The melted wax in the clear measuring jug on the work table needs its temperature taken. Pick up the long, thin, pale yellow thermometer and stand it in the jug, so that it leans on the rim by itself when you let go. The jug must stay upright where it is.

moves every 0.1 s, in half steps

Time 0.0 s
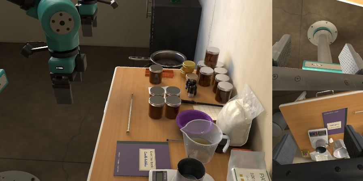C534 R458597392501600500504500600094 L457598500501600500497500400094

R500500500500500500495
R506508509500494500500
R514520525500486500494
R525532543500478500500
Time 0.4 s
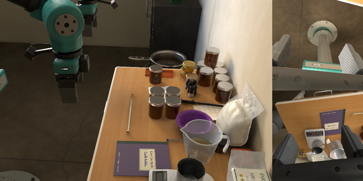C534 R460600396501600500496500600084 L457598500501600500497500400094

R533544557500470500494
R537550565500466500500
R539554569500464500495
R538556570500462500500
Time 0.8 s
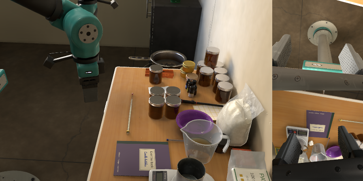C534 R469611410500600500470500595073 L457598500501600500497500400094

R539556569500464500495
R539556569501464498500
R538560566501462498495
R538562566500462500500
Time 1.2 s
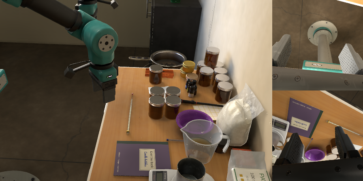C534 R477624426500600500444500583063 L457598500501600500497500400094

R537562565500464500495
R535564561501464498500
R534568558501464498496
R533572557500462500500
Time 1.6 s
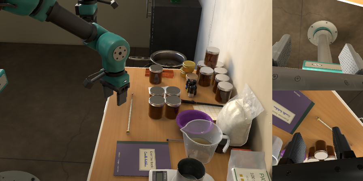C534 R485639439500600500423500564054 L457598500501600500497500400094

R530574554500462500500
R527578547500464500500
R525582543501464498500
R521588538501462498500
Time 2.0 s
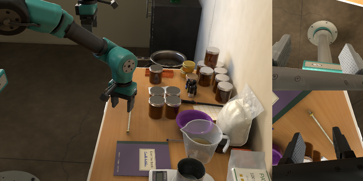C534 R491657450500600500408500539054 L457598500501600500497500400094

R517588530500464500500
R514588525500466500500
R510582520501468498500
R506572512501472498500
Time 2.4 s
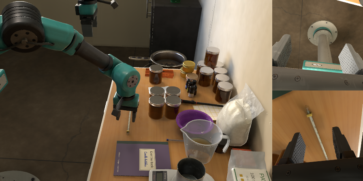C534 R493675455500600500401500514054 L457598500501600500497500400094

R505562506500480500500
R502550504500488500500
R500538503
R500522500
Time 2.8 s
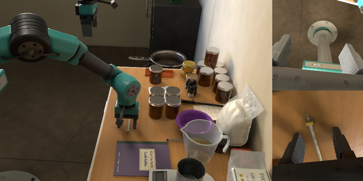C534 R494685456500600500400500507054 L457598500501600500497500400094

R500512500
hold
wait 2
R501500498
R506504499
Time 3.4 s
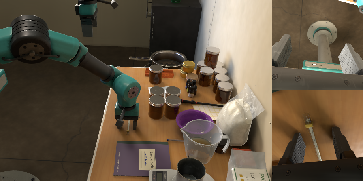C534 R494686455500600500400500507054 L457598500501600500497500400094

R507508500
R507508500500498500495
R498500499500500500500
hold
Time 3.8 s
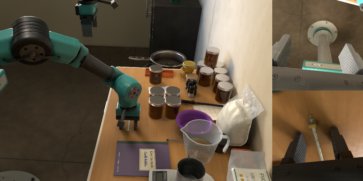C534 R495687455500600500400500507049 L457598500501600500497500400094

hold
hold
hold
R500500500
R500500500500500500473
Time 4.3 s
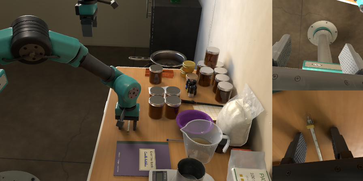C534 R495687455500600500400500507048 L457598500501600500497500400094

hold
R500498500500498500460
R500498500500498500466
hold
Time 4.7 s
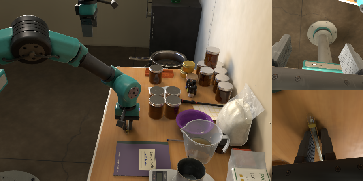C534 R495686455500600500400500506012 L457598500501600500497500400094

hold
hold
hold
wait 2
R500478500
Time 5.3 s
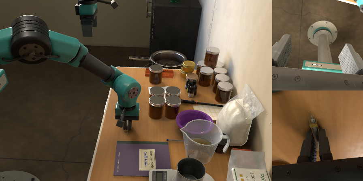C534 R494686455500600500400500506009 L457598500501600500497500400094

R501450498498502499500
R506424495494500495500
R510412487488498493500
R514402481484500491500
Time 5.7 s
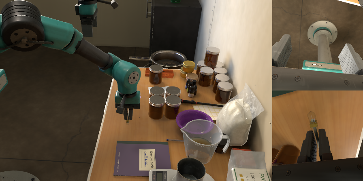C534 R496669453504600494400505506009 L457598500501600500497500400094

R519400474481500489500
R523400465480500487500
R528404459478498486500
R533412452475498487500
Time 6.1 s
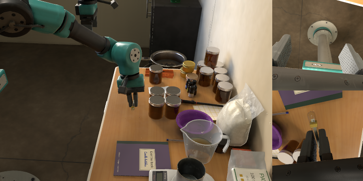C534 R502647445514597478401515504009 L457598500501600500497500400094

R539412447472500484500
R542416439473500483500
R543422435473498483500
R547428433473498483500
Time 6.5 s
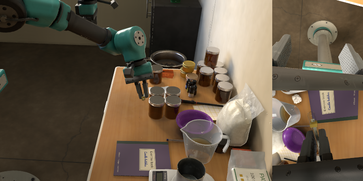C534 R511629432526587459404528499009 L457598500501600500497500400094

R550432430473500483500
R552436424471500481500
R553440422471498481500
R555446419471498481500
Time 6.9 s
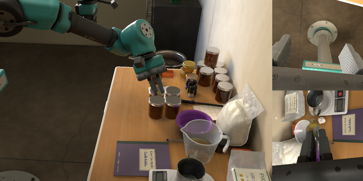C534 R522614415537573442409540491009 L457598500501600500497500400094

R555454419470498483500
R558458416470498483500
R557464413471498481500
R556472414471498481500
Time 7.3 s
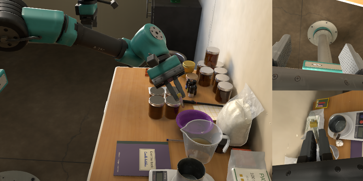C534 R535605396546553429415548481009 L457598500501600500497500400094

R552482427473498483500
R541492441476498485500
R529502457480498487500
R518508476486498489500
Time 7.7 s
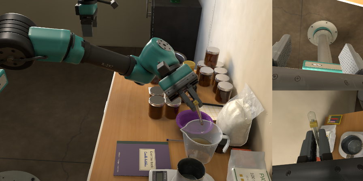C534 R543604384551535422420553472009 L457598500501600500497500400094

R509512492489498492500
R502508497
hold
R500500500
hold
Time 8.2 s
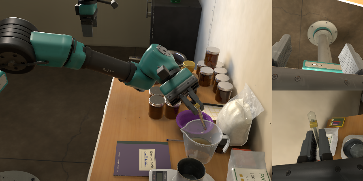C534 R543605384553531421422554469009 L457598500501600500497500400094

R502504501
R502516504
R503532510
R507550518
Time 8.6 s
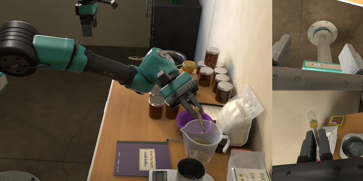C534 R544610385553531421422554469009 L457598500501600500497500400094

R509564522
R511574526
R511572526
R509566524
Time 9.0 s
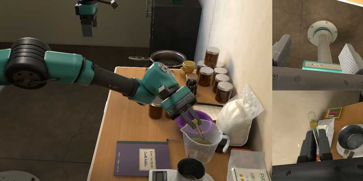C534 R546626391553531421422554469009 L457598500501600500497500400094

R507558518
R505550514
R504540508
R502528504
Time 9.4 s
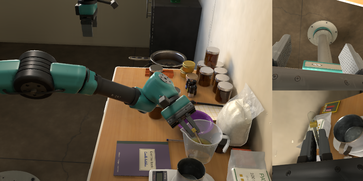C534 R548636393553531421422554469009 L457598500501600500497500400094

R500518503
R499510502
R500502500
hold
